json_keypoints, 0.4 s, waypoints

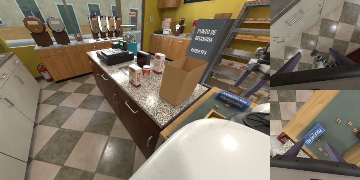R 53 -821 140, 1 0 -100, -55 84 0, 94. L 217 466 93, 0 0 -100, 87 -50 0, 128. Base. Head -40 38. Camera 136 -55 473, 60 -51 -62, -64 -77 0
{"right": {"points": [51.8, -821.4, 259.6, 83.7, -868.7, 139.7, 21.5, -773.3, 139.6]}, "left": {"points": [217.0, 466.4, 213.0, 281.1, 429.2, 93.1, 152.8, 502.9, 92.9]}, "base": [0.0, 0.0, 0.000], "head": [-0.697, 0.664]}

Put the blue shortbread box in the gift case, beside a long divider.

{"right": {"points": [44.5, -829.5, 256.9, 45.2, -886.5, 136.9, 45.9, -772.6, 136.9]}, "left": {"points": [217.0, 466.3, 213.2, 281.2, 429.2, 93.3, 152.9, 502.8, 93.1]}, "base": [-0.3, 0.0, 0.000]}
